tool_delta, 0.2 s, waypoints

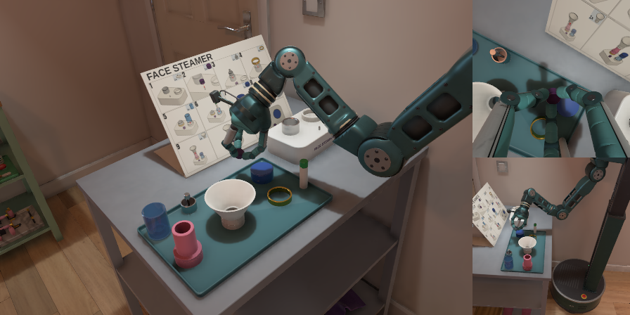R -36 492 775, -31 93 18, 77 14 63, 16, tips 0 -13 150, 16 9 152, -15 9 152. Base. Camera 601, -5 55 83, 100 9 0

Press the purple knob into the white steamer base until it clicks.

R501534491499507517523t500531477i456476455m544476454 B500500500
